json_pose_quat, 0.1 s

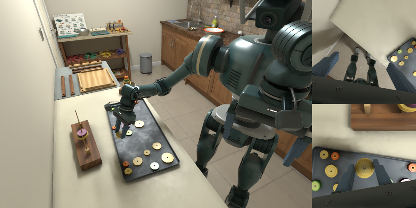R 427 -431 100, 36 -6 -93, -19 -98 0, 42. L 474 81 403, 0 0 -100, 0 -100 0, 110. Base. Camera 807 68 690, -65 -49 -57, -60 80 0
{"right": {"position": [0.427, -0.431, 0.100], "rotation": [0.016, 0.978, -0.092, 0.188], "gripper": 0.042}, "left": {"position": [0.474, 0.081, 0.403], "rotation": [0.000, 1.000, 0.001, 0.000], "gripper": 0.110}, "base": [0.000, 0.000, 0.000]}

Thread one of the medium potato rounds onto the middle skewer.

{"right": {"position": [0.452, -0.473, 0.123], "rotation": [0.016, 0.978, -0.093, 0.188], "gripper": 0.040}}
